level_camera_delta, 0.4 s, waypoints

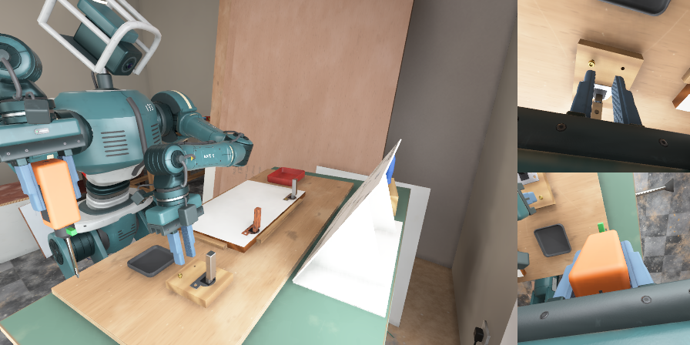R -331 175 408, 11 99 -6, -51 0 -86, 42. L -162 350 497, 11 99 -10, 51 3 86, 22. Base. Camera 430, 0 32 95, 100 1 0

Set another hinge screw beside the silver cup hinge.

R500499500500500500490 L588494620501500500500 B500500500
